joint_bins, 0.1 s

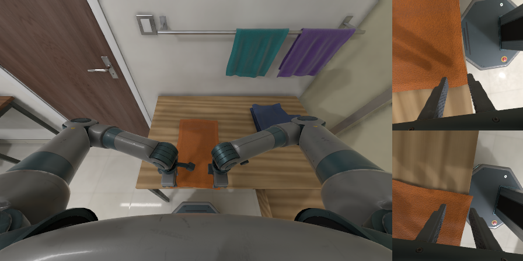R joints 60 28 -100 140 56 -95 24, 297 -90 836, -2 0 -100, -100 1 2, 50. L joints 59 30 -99 141 55 -96 21, 298 102 835, -3 0 -100, -100 1 3, 42. Torso joints 768. Base. Head 0 54. Camera 127 0 1483, 58 0 -82, 0 -100 0

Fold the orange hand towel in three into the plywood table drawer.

132 129 131 124 133 130 123 120 132 128 131 125 131 129 124 119 128 128 128 128 128 128
